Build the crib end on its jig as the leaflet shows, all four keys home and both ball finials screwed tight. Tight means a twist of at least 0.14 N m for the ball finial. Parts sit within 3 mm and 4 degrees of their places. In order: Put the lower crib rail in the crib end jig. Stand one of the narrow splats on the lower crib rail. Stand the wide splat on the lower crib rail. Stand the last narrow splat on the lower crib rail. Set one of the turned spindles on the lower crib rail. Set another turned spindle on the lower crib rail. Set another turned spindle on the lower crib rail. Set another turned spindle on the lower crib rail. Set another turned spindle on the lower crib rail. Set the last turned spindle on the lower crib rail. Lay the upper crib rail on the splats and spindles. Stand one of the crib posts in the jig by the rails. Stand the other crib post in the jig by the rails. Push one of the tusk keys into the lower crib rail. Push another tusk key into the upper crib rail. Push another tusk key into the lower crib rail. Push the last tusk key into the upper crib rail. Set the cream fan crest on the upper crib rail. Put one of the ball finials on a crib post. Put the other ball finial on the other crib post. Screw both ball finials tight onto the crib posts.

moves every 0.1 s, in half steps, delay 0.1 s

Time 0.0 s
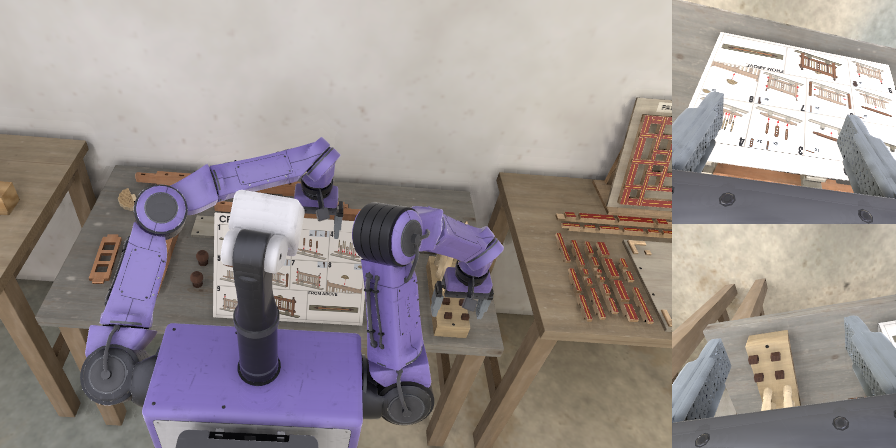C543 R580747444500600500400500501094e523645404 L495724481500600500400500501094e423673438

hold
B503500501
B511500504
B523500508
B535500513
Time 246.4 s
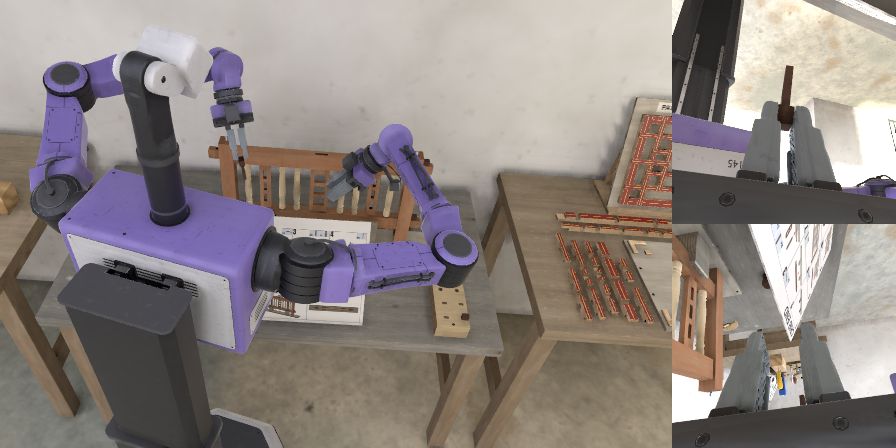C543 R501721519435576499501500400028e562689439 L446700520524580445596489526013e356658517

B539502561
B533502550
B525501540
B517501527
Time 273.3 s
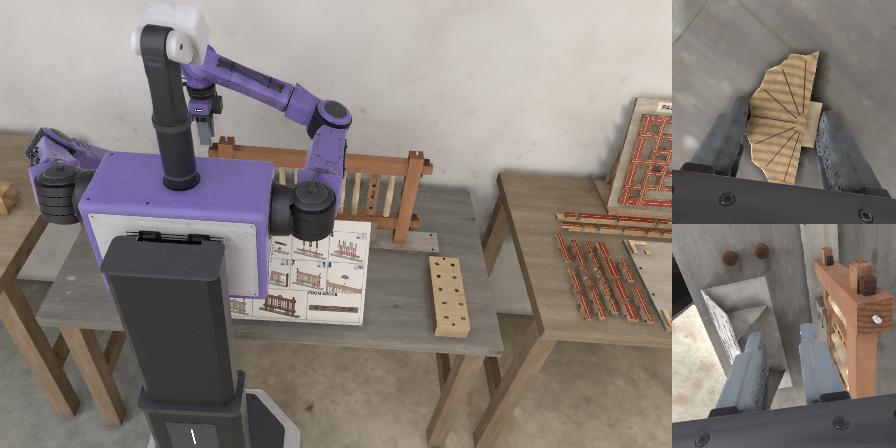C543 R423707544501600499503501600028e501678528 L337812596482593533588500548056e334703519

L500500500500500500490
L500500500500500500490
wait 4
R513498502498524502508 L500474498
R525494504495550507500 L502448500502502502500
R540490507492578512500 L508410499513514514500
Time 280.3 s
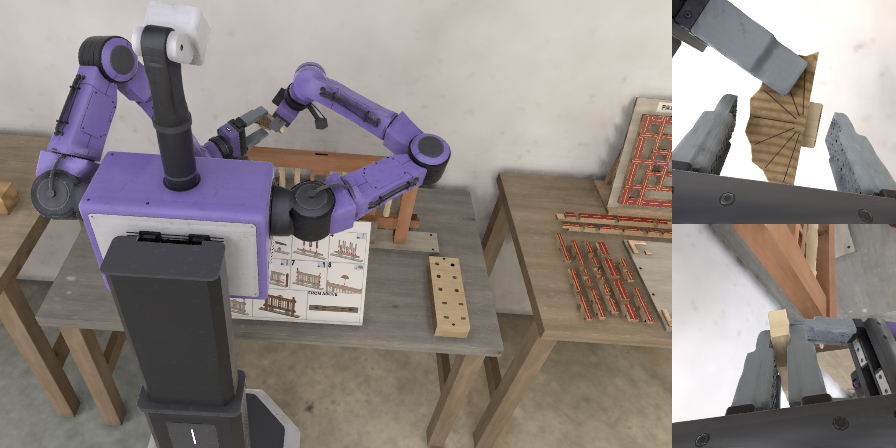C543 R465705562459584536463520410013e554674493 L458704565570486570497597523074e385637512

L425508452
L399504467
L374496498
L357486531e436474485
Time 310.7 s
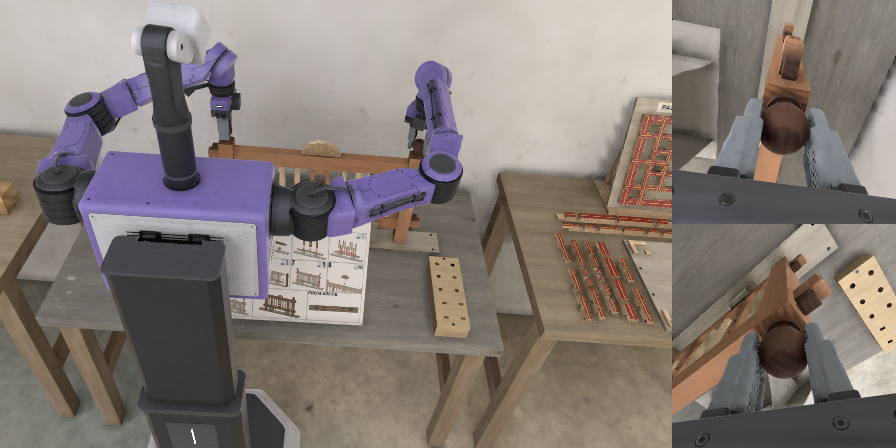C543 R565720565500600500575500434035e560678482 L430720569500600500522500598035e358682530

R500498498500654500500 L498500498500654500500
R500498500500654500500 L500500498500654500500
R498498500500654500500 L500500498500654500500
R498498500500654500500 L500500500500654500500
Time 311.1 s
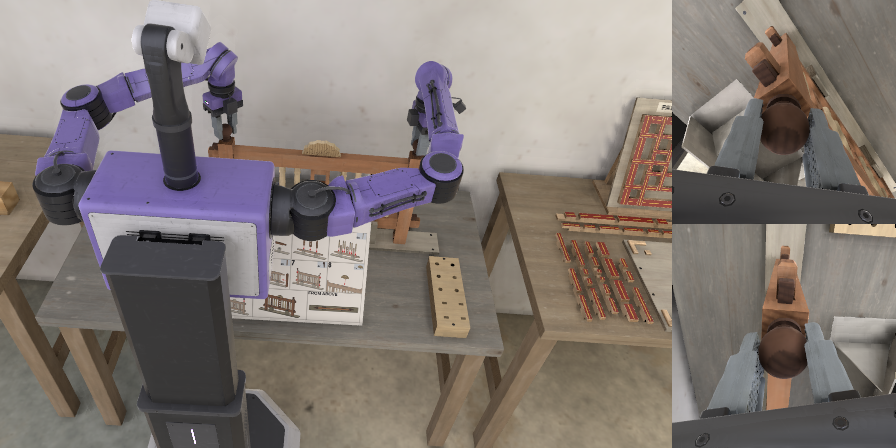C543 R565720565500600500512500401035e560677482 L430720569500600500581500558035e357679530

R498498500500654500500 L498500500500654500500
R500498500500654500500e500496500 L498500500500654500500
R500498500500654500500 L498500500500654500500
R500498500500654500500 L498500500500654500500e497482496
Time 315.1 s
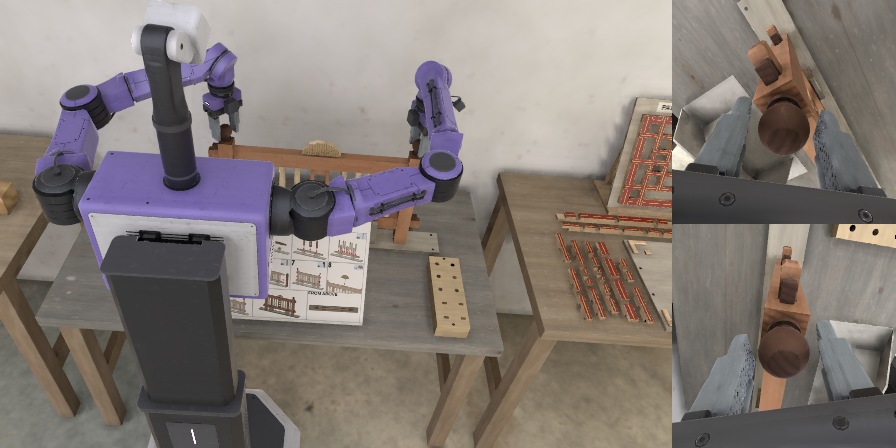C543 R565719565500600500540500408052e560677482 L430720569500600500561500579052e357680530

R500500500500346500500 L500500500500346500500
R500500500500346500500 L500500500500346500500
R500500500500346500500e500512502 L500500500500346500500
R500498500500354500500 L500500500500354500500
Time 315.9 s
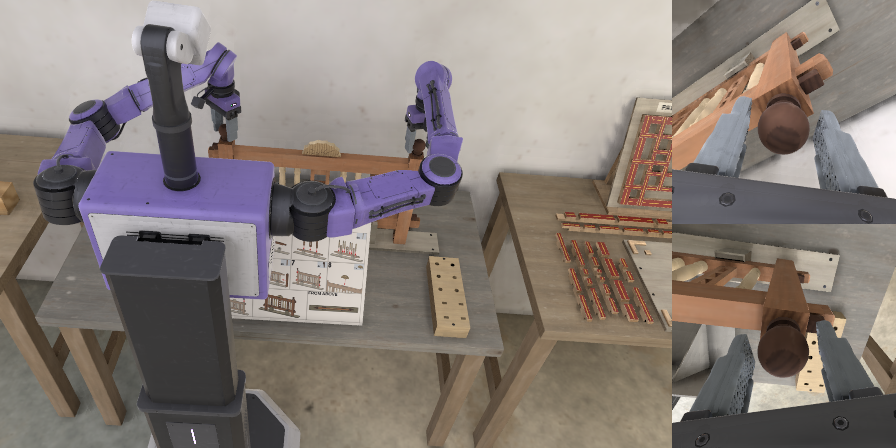C543 R565720565500600500595500533052e560680482 L430720569500600500426500567052e360690530

hold
R498500500500500500460 L498500498500498500460
R498500500500500500460 L500500498500500500460
R498498500500500500460 L500500500500500500462
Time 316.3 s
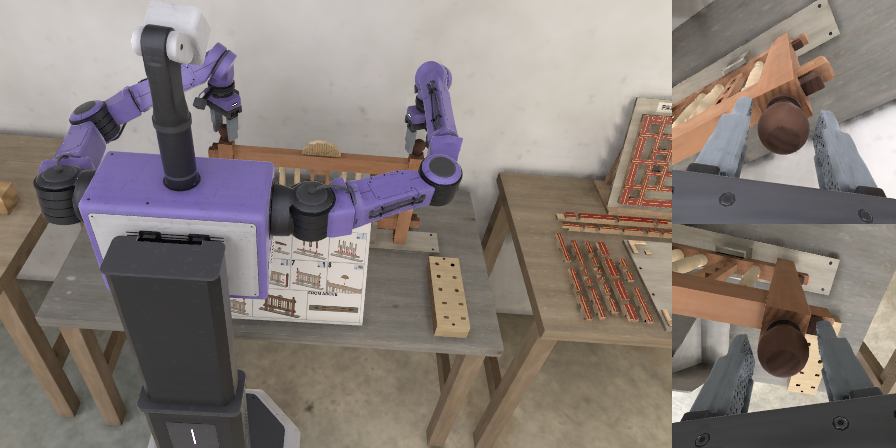C543 R565720565500600500594500535052e560680482 L430720569500600500424500565038e360690530

L500500500
hold
R500500500500500500460
R500500500500500500490
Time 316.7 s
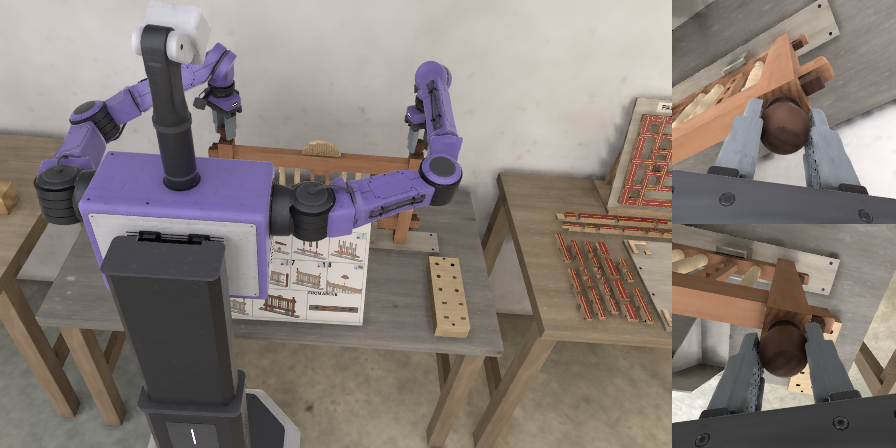C543 R565719565500600500594500535036e560680482 L430720569500600500424500565035e360690530

R500500500500500500490
R500500500500500500490
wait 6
R500502500
hold
hold
R500502500500546500500 L500500500500546500500
R500502500500592500500 L500500500500592500500
R500502500500632500500 L500500500500630500500
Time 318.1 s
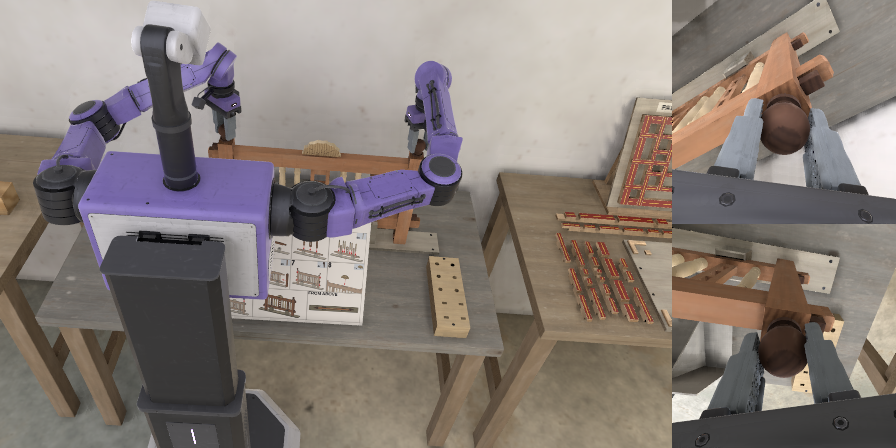C543 R565719565500600500597500526035e560680482 L430720569500600500431500573035e360689530

R500502500500648500500 L500500500498646500500
R500502500500652500500e501498496 L500500500500650500500
R500502500500654500500 L498500500500652500500
R500502500500654500500 L498500500500654500500
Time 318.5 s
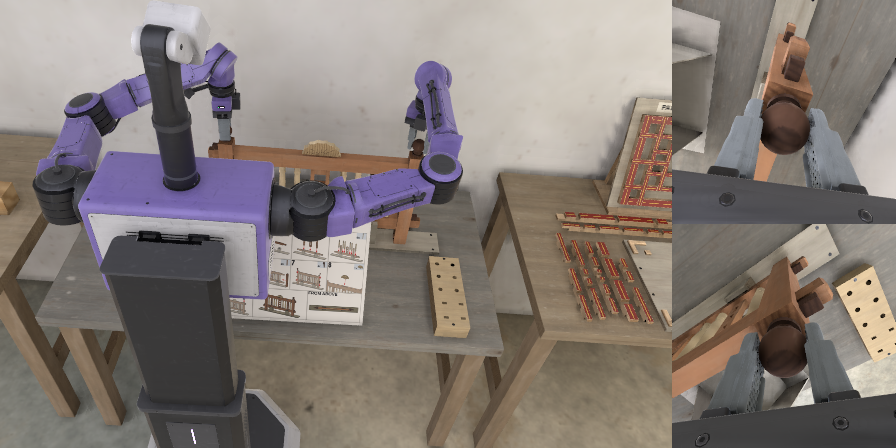C543 R565719565500600500587500451035e560678482 L430720569500600500501500600035e358684530

R500502500500654500500 L498500500500654500500
R500502500500654500500 L500500500500654500500e500474500
R500502500500654500500 L500500500500654500500
R500502500500654500500 L500500500500654500500
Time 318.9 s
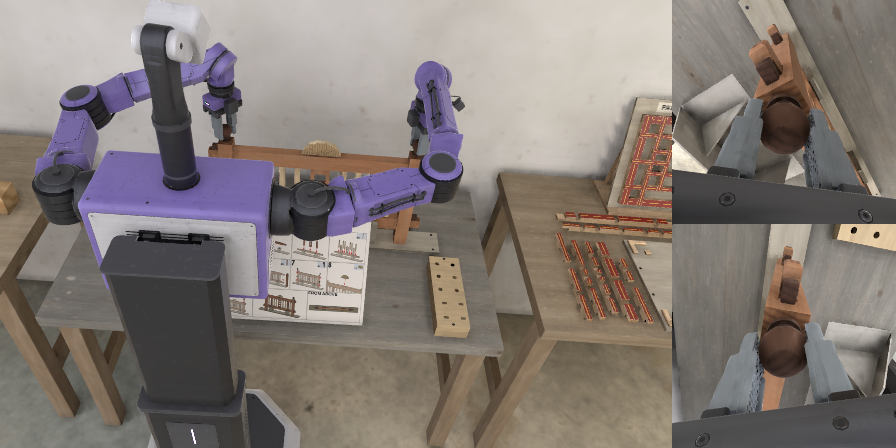C543 R565719565500600500523500403035e560677482 L430720569500600500574500567035e357679530

R500502500500654500500e500496498 L500500500500654500500
R500502500500654500500 L500500500500654500500
R500502500500654500500 L500500500500654500500
R500502500500654500500 L500500500500654500500
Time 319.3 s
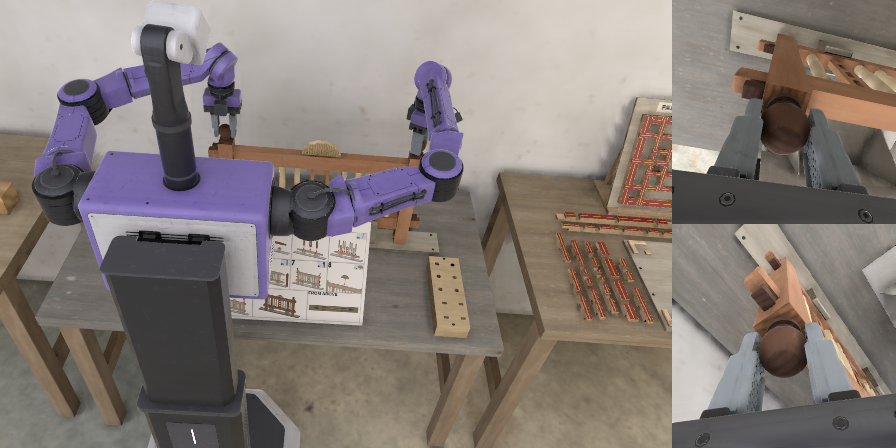C543 R565720565500600500435500424035e560676482 L430720569500600500598500480035e357674529

R500502500500654500500 L500500500500654500500
R500502500500654502500e500494500 L500500500500654500500
R500502500500656502500 L500500500500654500500
R500502500500656500500 L500500500500654500500
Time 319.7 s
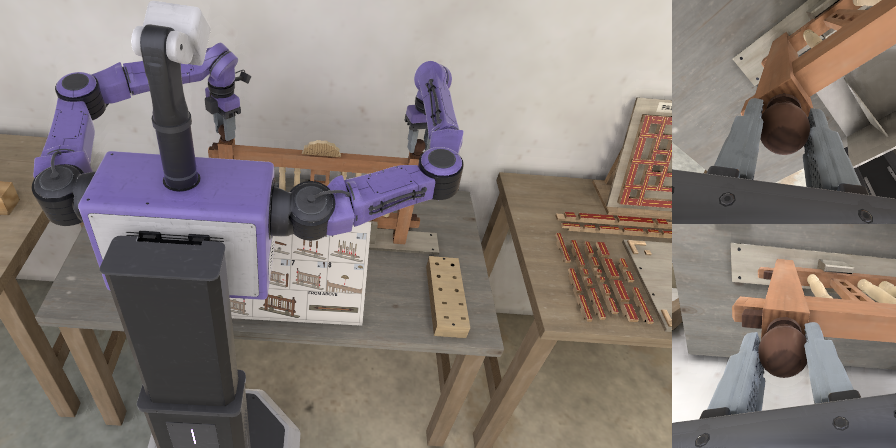C543 R565720565500600500401500486035e560675481 L430720569500600500560500420035e357671529

R500502500500654500500 L500500500500654500500
R500504500500654500500e500496500 L500500500500654500500
R500504500500654502500 L500500500500654500500
R500504500500654502500 L500500500500654500500e500490498
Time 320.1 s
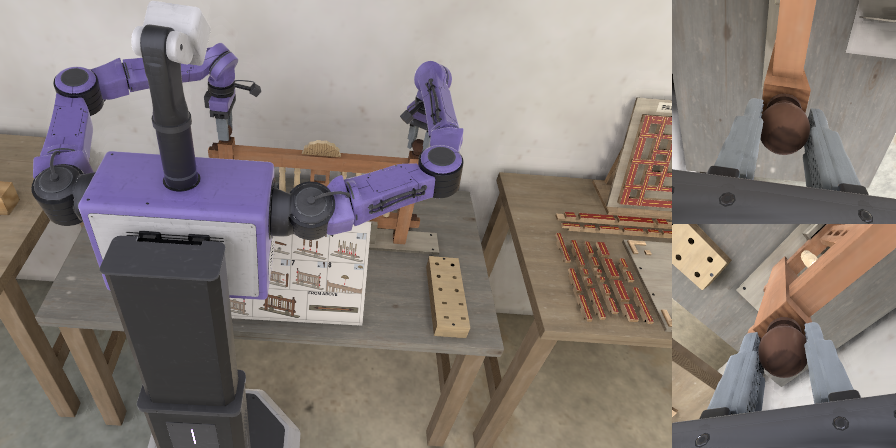C543 R565720565500600500423500564035e560673481 L430720569500600500482500402035e357667528

R500504500500654500500 L500500500500654500500
R500504500500654500500 L500500500498654500500
R500504500500646500517 L500500502498646500517
R500504500500608500500e500498498 L500500500498608500500
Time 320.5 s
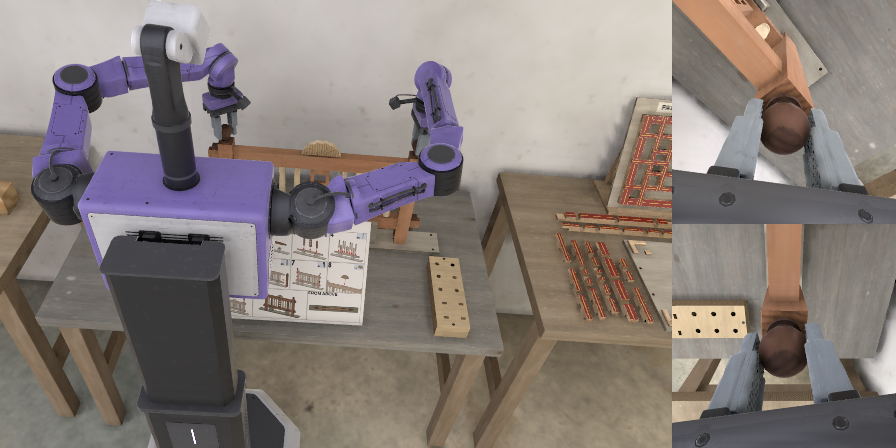C543 R565720565500600500495500600038e560672481 L430720569500600500415500447035e357665527

R500500500500564500500 L500500500500564500500
hold
R500498500500502500500 L498500500500502500500
R498498500500456500500 L498500500500456500500
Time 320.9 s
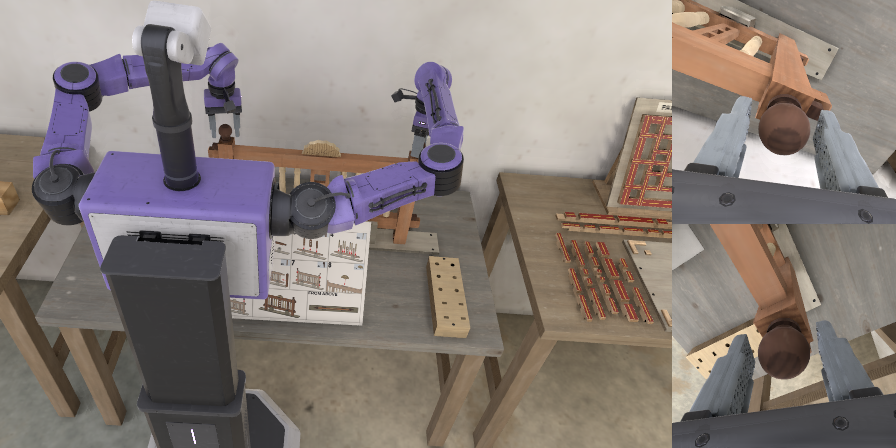C543 R565720565500600500531500595052e560672481 L430720569500600500402500481052e357664527

R500500500500410500500 L500500500500410500500
R500500500500372500500 L500500500500374500500
R500500500500356500500 L500500500500356500500
R500498500500350500500e502512500 L500500500500348500500
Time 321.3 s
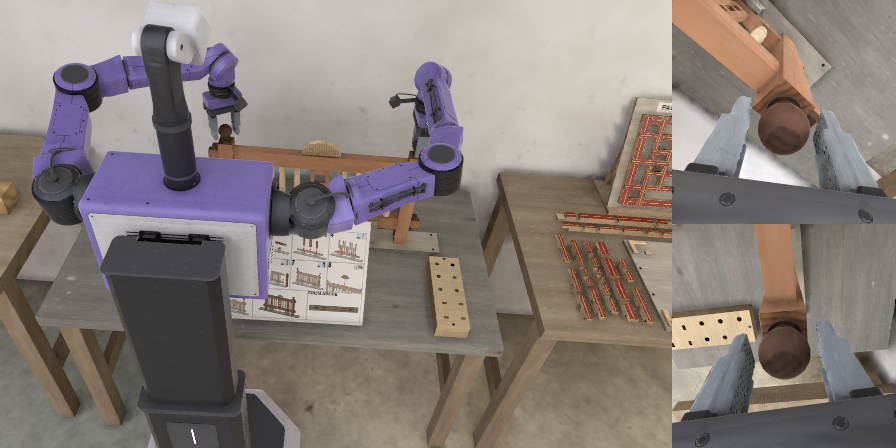C543 R565720565500600500486500599052e560672481 L430720569500600500420500440052e357665527

R498498500500348500500 L500500500500346500500
R500500500500346500500 L500500500500346500500e497524505
R500500500500346500500 L500500500500346500500
R500500500500346500500 L500500500500346500500
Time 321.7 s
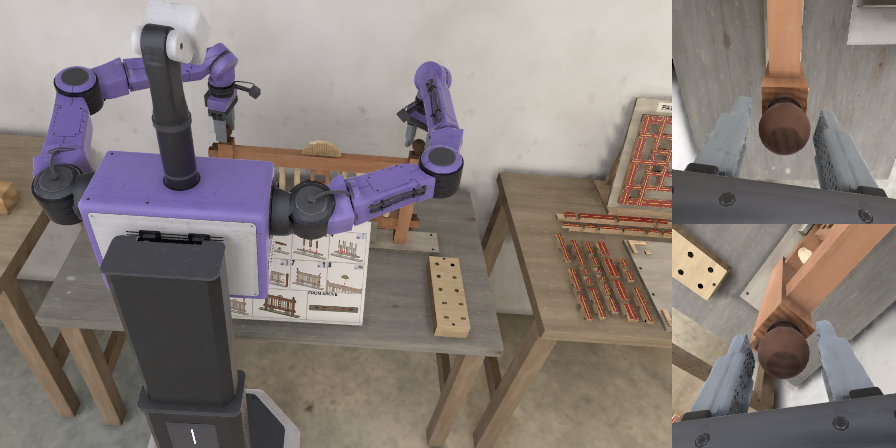C543 R565720565500600500418500557052e560673481 L430720569500600500489500401052e357667528

R500500500500346500500 L500500498500346500500
R500500498500346500500 L500500498500346500500
R500500498500346500500e502512498 L498500498500346502500
R500500498500346500500 L498500500500346502500
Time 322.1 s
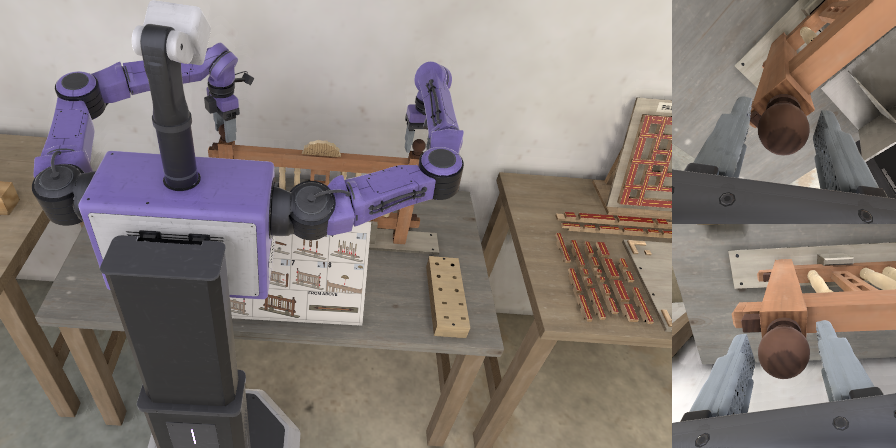C543 R565720565500600500405500468052e560675481 L430720569500600500574500432052e357671529

R500500500500346500500 L500500500500346502500e498528502
R500500500500346500500 L500502500500346500500
R500500500500346500500 L500500500500346500500
R500500500502346500500 L500500500500346500500
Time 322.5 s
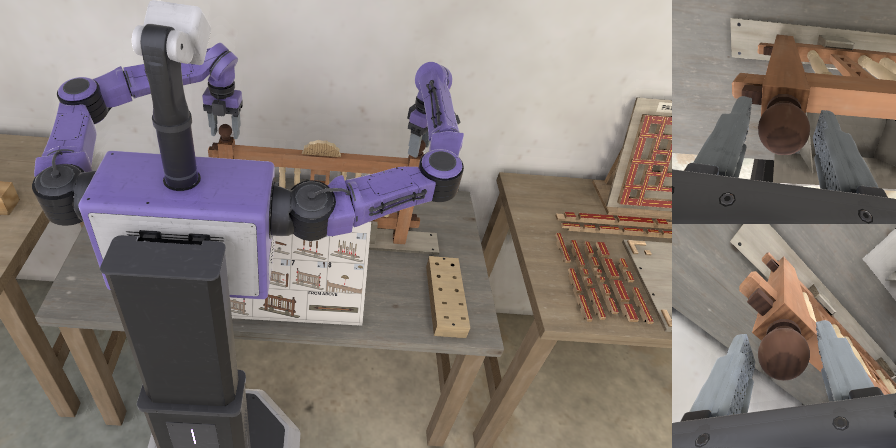C543 R565720565500600500450500413052e560676482 L430720569500600500600500498052e357674529

R500500500502346500500 L500500500500346500500
R500500500502346500500e502512500 L500500500500346502500
R500498500500346500500 L500500500500346502500
R500500500500346498500 L500500500500346500500e507534503
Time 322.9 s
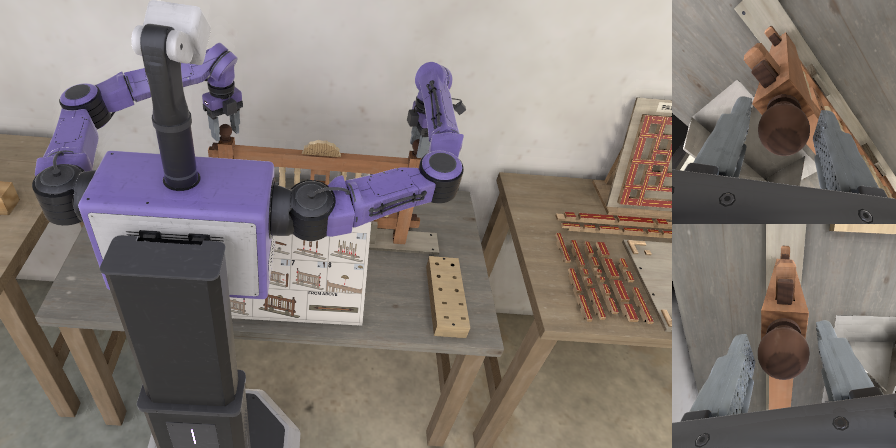C543 R565720565500600500540500408052e560678482 L430720569500600500561500579052e357679530

R500500500500346498500 L500502498500346500500
R498500500500346500500 L500500498500346500500
R498498500500346500500 L500500500500346500500
R500500500500346500500 L500500500500346500500
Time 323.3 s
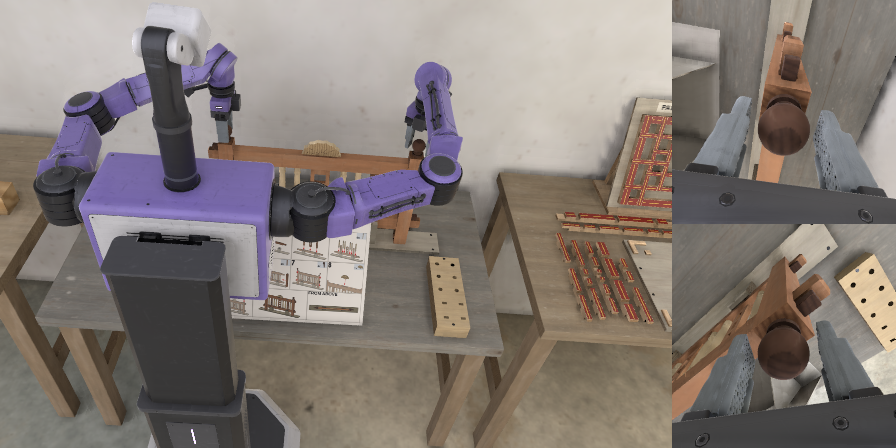C543 R565720565500600500595500467052e560679482 L430720569500600500483500598052e358685530

R500500500502354500500 L498500500500354500500
R500500500500392500500 L498500500500392500500
R500498498500436500500
L500500498500474500500
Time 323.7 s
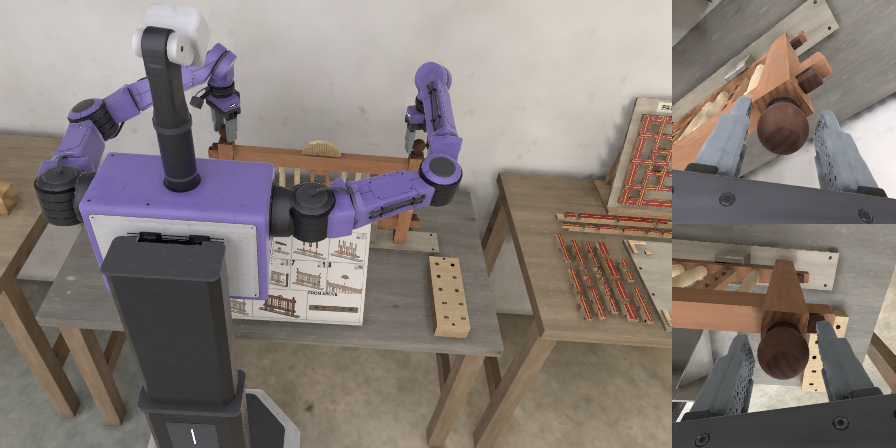C543 R565720565500600500595500531052e560680482 L430720569500600500427500568052e359689530

hold
R500500500
R500500500500500500460 L500500500500500500460
R500500500500500500460 L500500500500500500460
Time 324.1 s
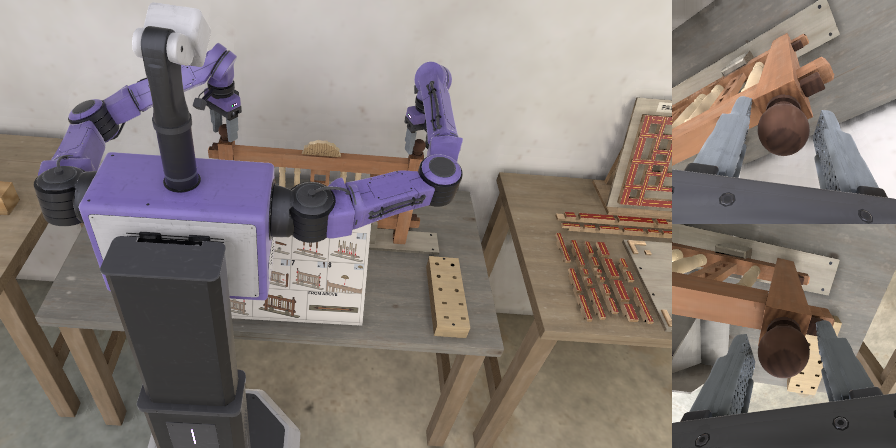C543 R565720565500600500594500535051e560680482 L430720569500600500424500565052e359689530

R500500500500500500462 L500500500500500500460
L500500500500500500490
L500500500500500500490
L500500500500500500490
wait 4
R500500500500546500500 L500500500500546500500
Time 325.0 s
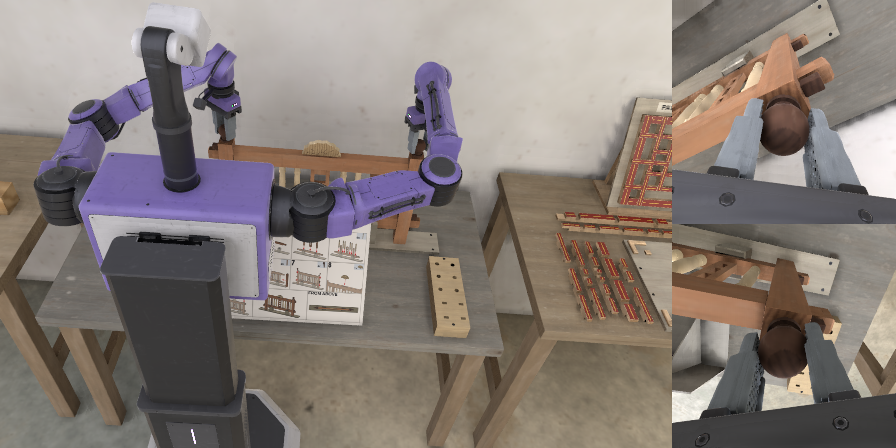C543 R565720565500600500594500535035e560680482 L430720569500600500424500565035e360689530

R500500500500592500500 L500500500500592500500
R500500500500632500500 L500500500500630500500
R500500500500646500500 L500500500500646500500
R500500500500652500500e501498496 L500500500500650500500
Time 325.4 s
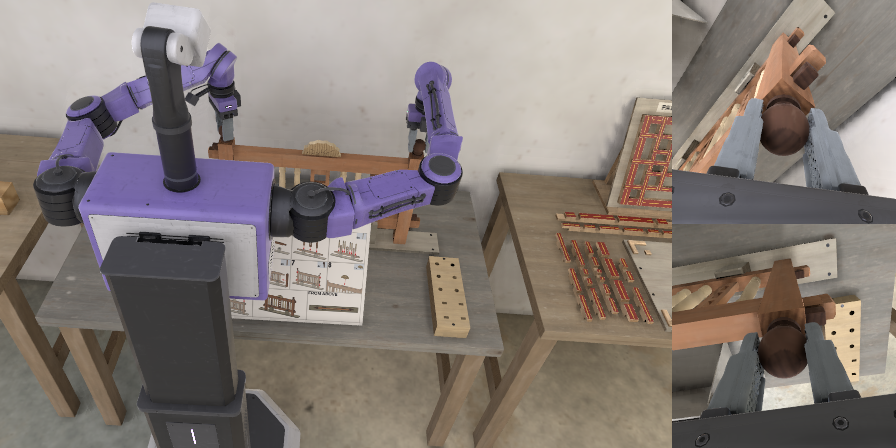C543 R565720565500600500599500489035e560679482 L430720569500600500461500592035e359687530

R500500500500654500500e500502500 L500500500500652500500e494472499
R500500500500654500500 L500500500500654500500
R500500500500654500500 L500500500500654500500
R500500500500654500500 L500500500500654500500
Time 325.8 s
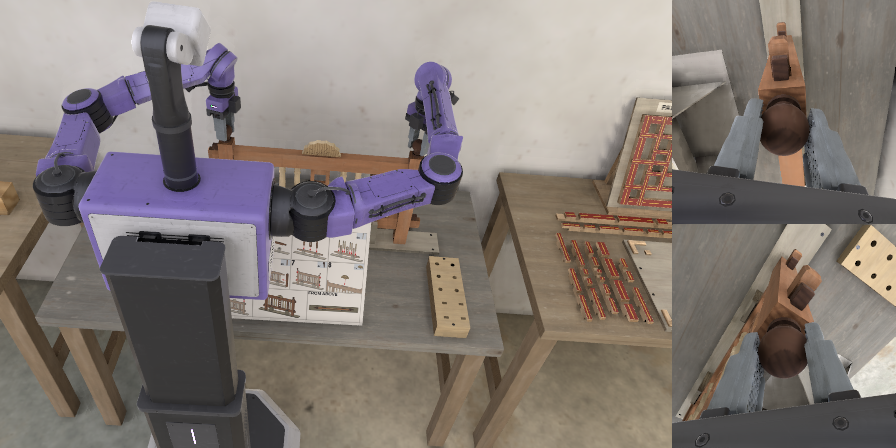C543 R565720565500600500560500420035e560679482 L430720569500600500541500591035e358682530

R500500500500654500500 L500500500500654500500
R500500500500654500500 L500500500500654500500
R500502500500654500500 L500500500500654500500
R500502500500654500500 L500500500500654500500
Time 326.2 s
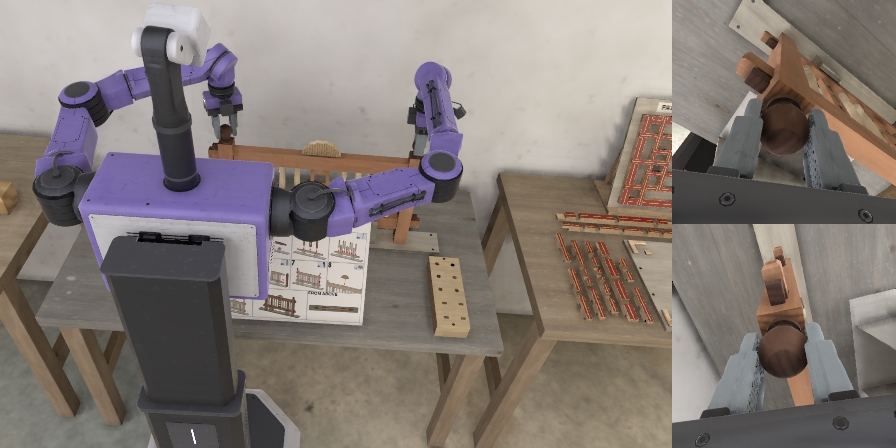C543 R565720565500600500481500402035e560677482 L430720569500600500595500531035e357677529

R500502500500654500500e501498496 L500500500500654500500
R500502500500654500500 L500500500500654500500e500480498
R500502500500654500500 L498500500500654500500
R500502500500654500500 L498500500500654500500
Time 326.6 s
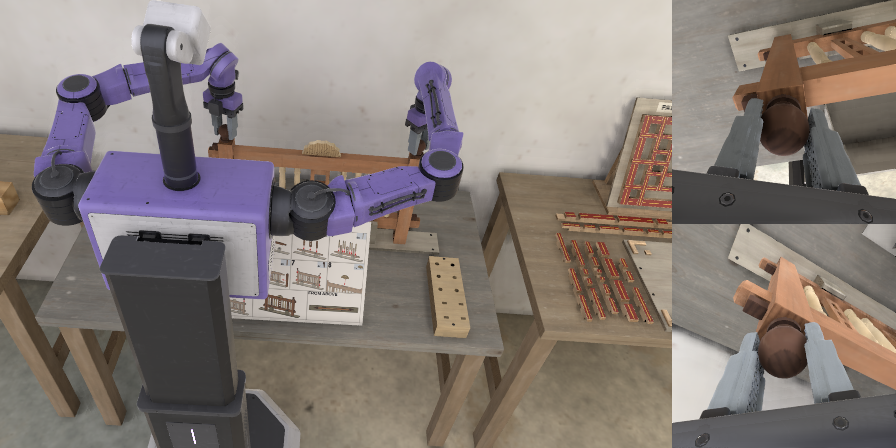C543 R565720565500600500410500456035e560676482 L430720569500600500582500442035e357672529

R500502500500654500500 L498500500500654500500
R500502500500654500500 L500500500500654500500
R500502500500654500500 L500500500500654500500
R500502500500654500500 L500500500500654500500
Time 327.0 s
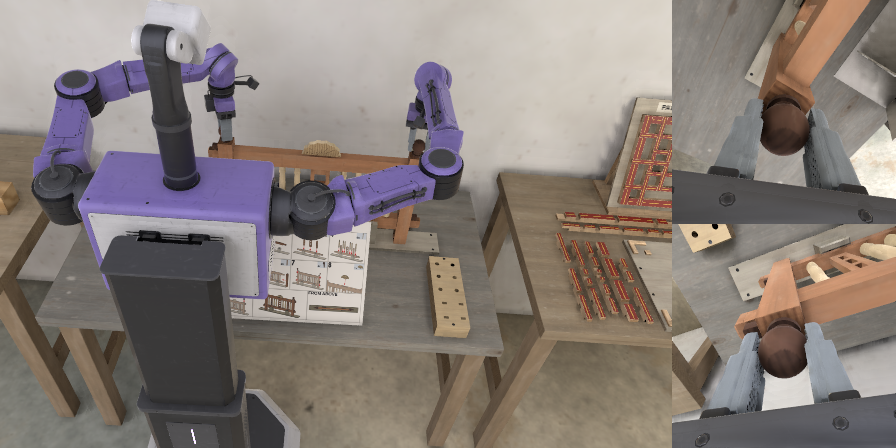C543 R565720565500600500407500537035e560674481 L430720569500600500513500401035e357668528

R500502500500654500500e500494498 L500500500500654500500
R500502500500656500500 L500500500500654500500
R500502500500654500500 L500500500500654500500
R500502500500654500500 L500500500500654500500
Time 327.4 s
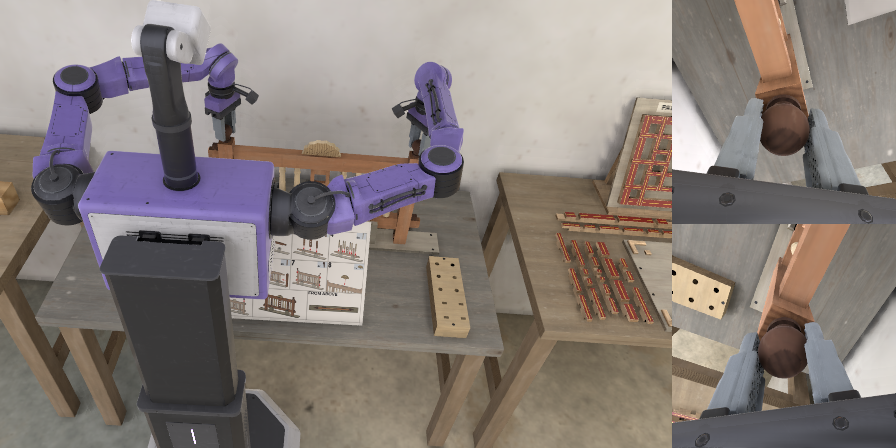C543 R565720565500600500465500594035e560673481 L430720569500600500435500424035e357665527

R500502500500646500517 L500500500500646500517e502490498
R500502500500608500500 L500500502498608500500
R500500500500564500500 L500500502498564500500
hold
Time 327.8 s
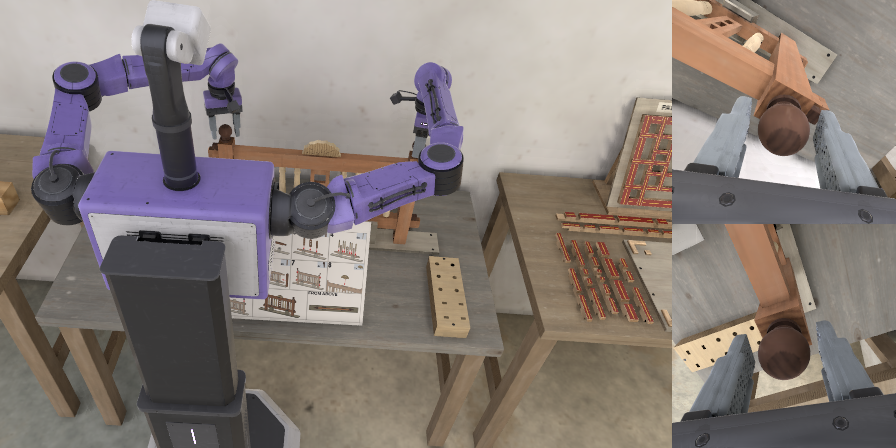C543 R565721565500600500528500596052e560671481 L430720569500600500402500478052e357664527

R498498500500502500500 L498500498500502500500
R498498500500456500500 L498500498500456500500
R498498500500410500500e502512498 L500500498500410500500
R500500500500374500500 L500500500500374500500
